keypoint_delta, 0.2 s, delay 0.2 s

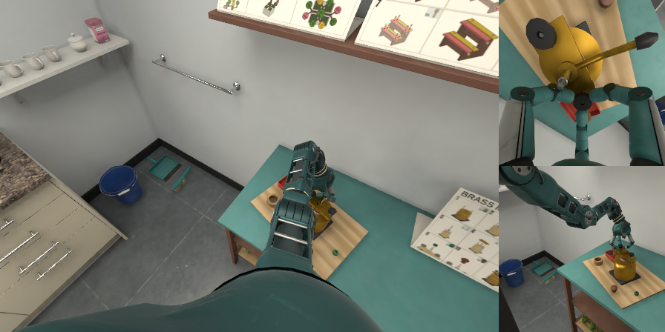R 250 748 443, 0 100 0, -96 0 29, 27, tips 0 -21 135, 19 11 136, -19 11 135. Base. Camera 918, 0 78 62, 100 0 0

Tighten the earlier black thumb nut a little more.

R500500500499501539500500460t500499501i500500499m500501501 B500500500
